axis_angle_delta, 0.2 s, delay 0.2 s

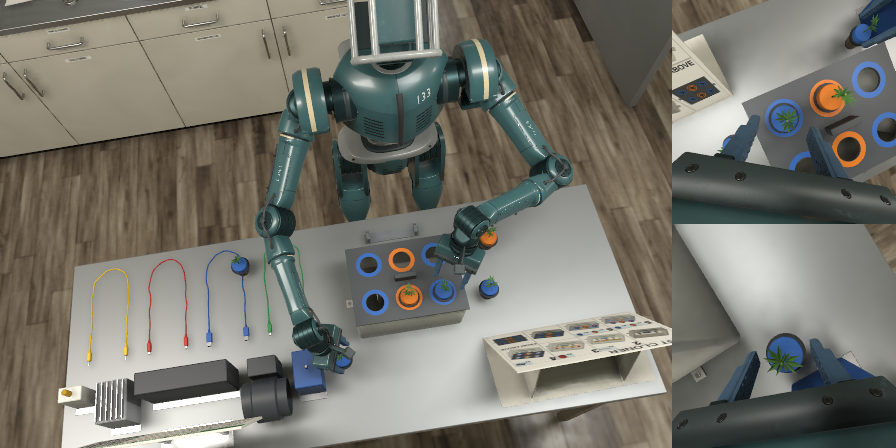R 614 -250 71, 11 32 -94, 94 -34 -1, 66. L 499 60 229, 27 -22 -94, -61 -79 1, 62. Base. Camera 980 -193 1617, -44 -1 -90, 15 99 -8

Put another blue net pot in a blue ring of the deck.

right position: 0.1 0.1 -1.1; rotation: 0.74 0.67 0.07 0.1; gripper: 1.2
left position: -1.9 7.7 -1.5; rotation: -0.15 -0.37 0.92 2.8; gripper: 6.6
base: 0.0 0.0 0.0
